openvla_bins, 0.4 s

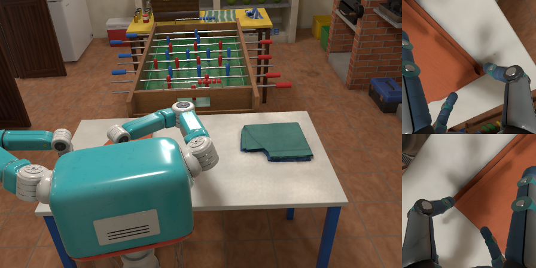R -300 171 1527, 5 77 64, -5 -64 77, 60, tips 0 -37 123, 92 0 112, 0 36 123, -94 0 111. L -512 189 1521, 5 77 63, 4 63 -78, 60, tips 0 37 124, 97 0 108, 0 -36 123, -95 0 110. Base. Camera 1055, -5 -83 -56

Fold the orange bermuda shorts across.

129 134 133 128 128 128 76 128 134 126 127 128 129 128 119 126 128 128 128 129 133 133 128 128 128 81 128 122 126 127 128 129 128 135 126 129 128 128 131 128 129
